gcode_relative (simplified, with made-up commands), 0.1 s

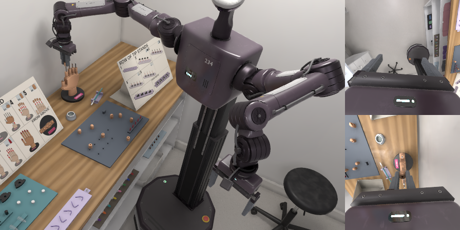R 306 -699 1082, 0 0 -100, 28 -96 0, 16. L 472 410 1325, 0 0 -100, 0 -100 0, 110. Base. Camera 1032 569 2064, -60 -44 -66, -69 71 15

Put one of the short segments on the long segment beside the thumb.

T1 G91 G1 X0.0 Y0.0 Z0.0 A0.0 B0.0 C0.0 S0.0
